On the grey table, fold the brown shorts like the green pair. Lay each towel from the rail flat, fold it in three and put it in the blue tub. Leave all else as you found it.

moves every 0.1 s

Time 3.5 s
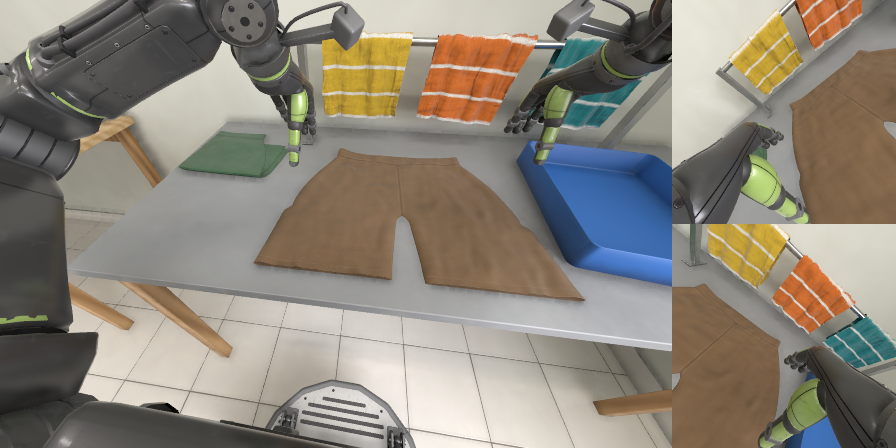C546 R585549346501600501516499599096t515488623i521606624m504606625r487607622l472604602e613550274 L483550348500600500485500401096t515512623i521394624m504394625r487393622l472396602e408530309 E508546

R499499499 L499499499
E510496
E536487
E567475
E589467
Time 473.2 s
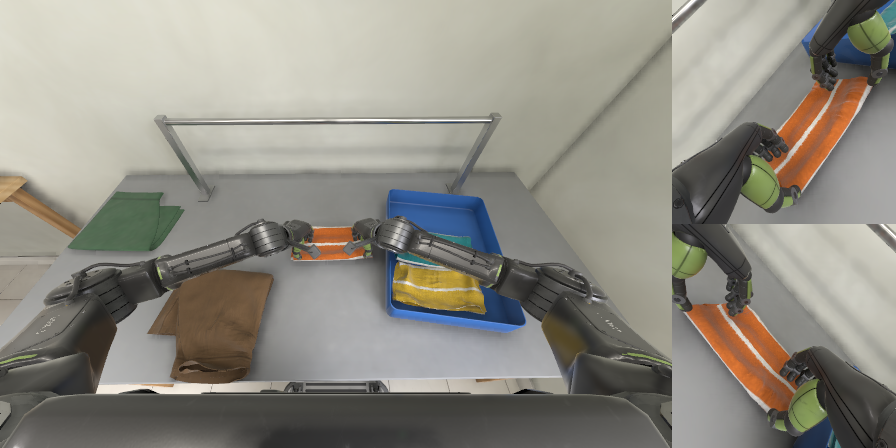C552 R519651345499600503467497594049t515515624i521579625m504579625r487579622l472582610e594599282 L473651344501600504465504406050t514486624i521421625m504421625r487420622l473418610e397596283 E500552

L500501497500500500500
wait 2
R500499499
hold
R500500499
R500500500
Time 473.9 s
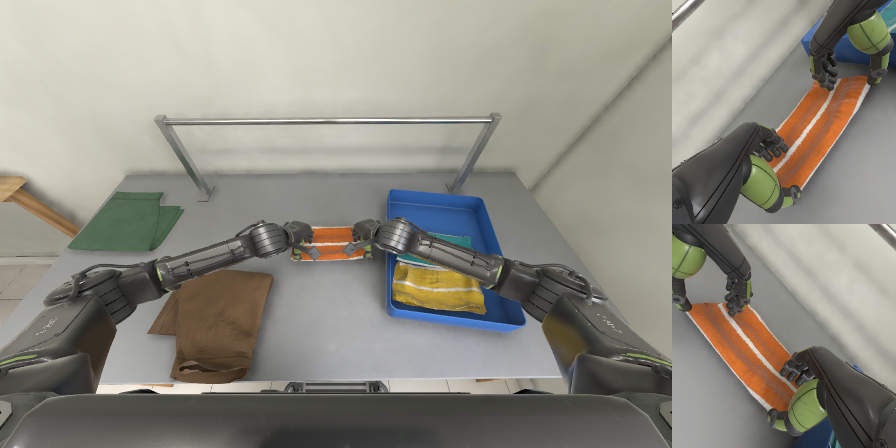C552 R519652345499600503467497594049t515515624i521579625m504579625r487579622l472582610e594599282 L473652343501600503465503406050t514486624i521421625m504421625r487420622l473418610e396597283 E500552

hold
hold
hold
R500501498 L500500498
R500503497 L500503497
R500505496 L500506496
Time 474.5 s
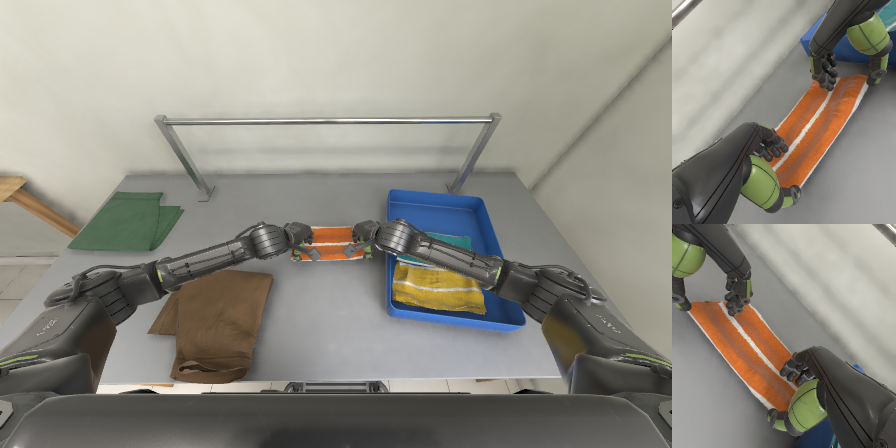C552 R519653344499600503467497594049t515515624i521579625m504579625r487579622l472582610e594599282 L473653343501600503465503406050t514486624i521421625m504421625r487420622l473418610e396597282 E500552

R500507496 L500507496
R500509497 L500509497
R500510498 L500510498
R500510499 L500510498
R500509499 L500509499
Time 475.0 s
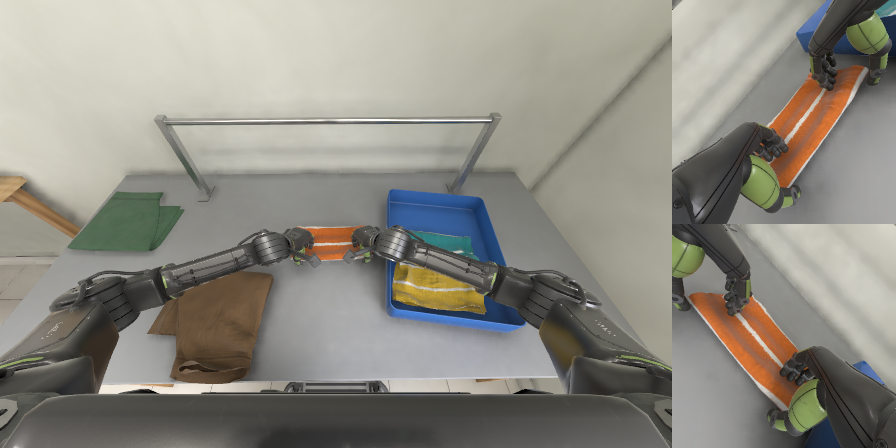C552 R519659344499600503467497594049t515515624i521579625m504579625r487579622l472582610e593602280 L473658342500600503465503406050t514486624i521421625m504421625r487420622l473418610e397599281 E500552

R500506499 L500507499
R500504499 L500504499
R500502499501500500500
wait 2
L500500500
L500501499
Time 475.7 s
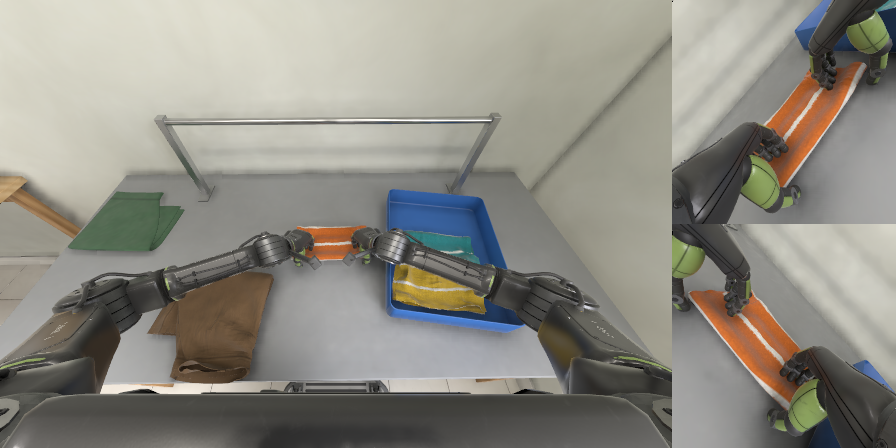C552 R519660344499600504467496594049t515515624i521579625m504579625r487579622l472582610e593603280 L473660342501600504465504406050t514486624i521421625m504421625r487420622l473418610e398600280 E500552

R500502499t501499500 L500501499
L500502499i500499500
Rm500502501 Lt501500501
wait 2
R500503499 L500503499m500500501
Rt501500501
Lt502499500
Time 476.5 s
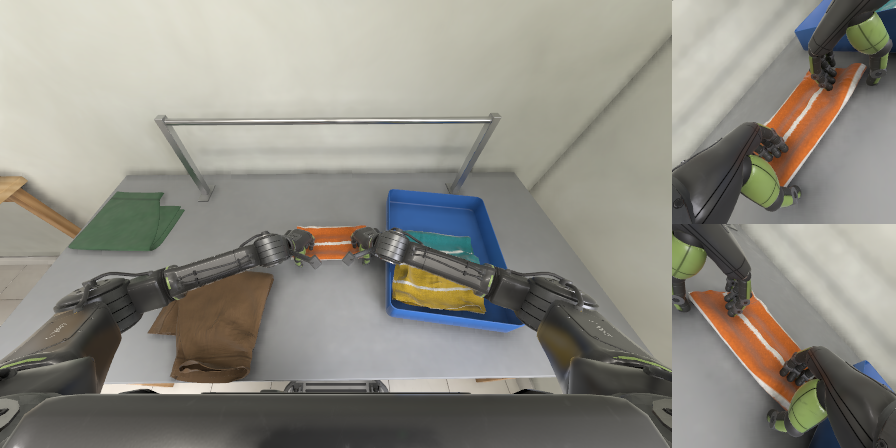C552 R519660344499600504467496594050t514514624i521579625m504579625r487579622l472582610e592603280 L473660343501600504465503406050t514486625i521421625m504421626r487420622l473418610e398600281 E500552

R501502498 Lm500499500
Rt502500500
hold
Rm499502500 Lt502498500
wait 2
Lt503498500
Rt501500500m500501500r500497500l500497500 L500502499499500500500t502498500r500504500l500504500
R500503499t501507499i500497500m501499500r500495500l500495500 Lt501493499i500503500m500502500r500506500l500506500
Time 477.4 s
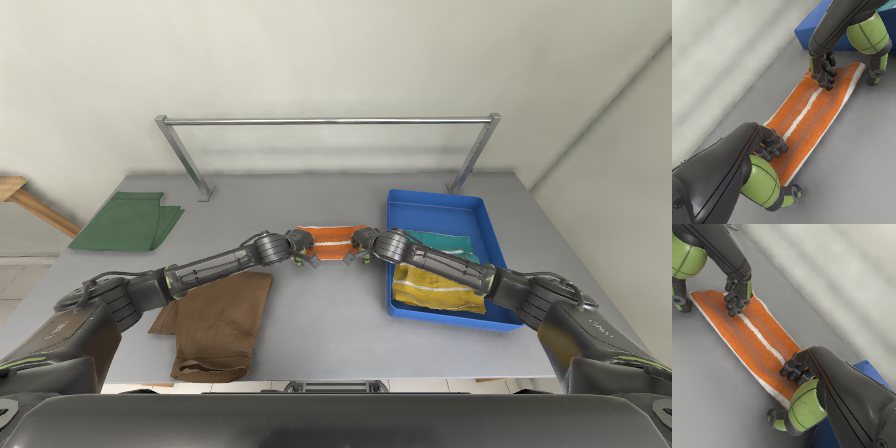C552 R519660344499600504467496594050t515514624i521579625m503580625r487578622l472580610e592603280 L473660343501600503465503406049t516485624i521421625m504421625r487422622l473420610e398600281 E500552

R500503500t501514498i500493500m501496500 L500502500t500487498i500507499m500504499
R500502500t502523496i500489499m500494499 L500502500t501479496i500511499m500506499r500504500l500503500
R500502500t501522495i500488498m500493499r500497500l500497500 Lt501480496i500512499m500507499r500503500l500503500
R500502499500500500500t501519495i500487498m500492499r500495500l500495500 L500501499500500500500t499505502i500502501m500503501r500501500l500502500
Rt501514496i499488498m500492500r500494500l501494500 L500502499t499503502i500501501r500504500l500505500
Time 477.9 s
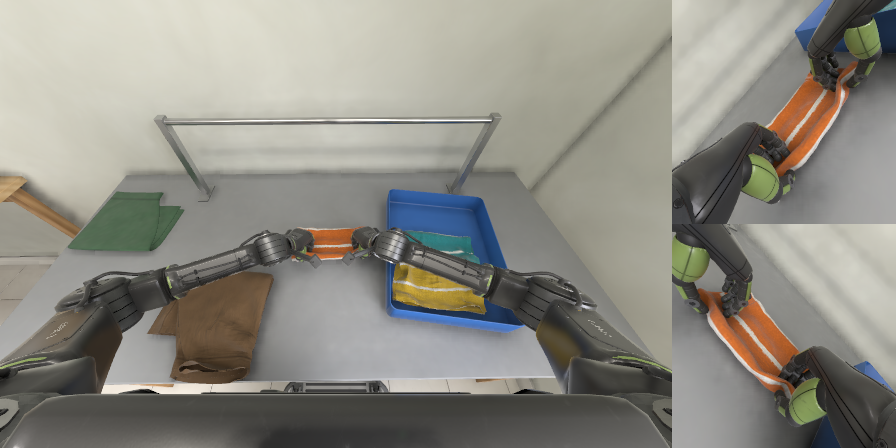C552 R518661345499600504467496594010t517542619i521565624m504570623r487571622l472573610e592603280 L474660343501600503465504406025t516469623i521431625m504429625r487428622l473426610e398600281 E500552

R501502499500500500500i499490498m500493499r500494500l501494500 L500503499t500492499i500507499m500503500r500505500l500505500
R501502500m500494500r500494500l500494500 L500503500t502477492i499512497m500506498r500505500
R501502501500500500500t500501500i500495499r500495500l500494500 L500503500500500500500t502479492i499512496m500507498r500504500l500504500
Rt500503500i500494499m500496500r500496500 L499502500t501487495i500510497m500506499r500504500l500504500
R501503500i500494499r500497500l500497500 L499502500
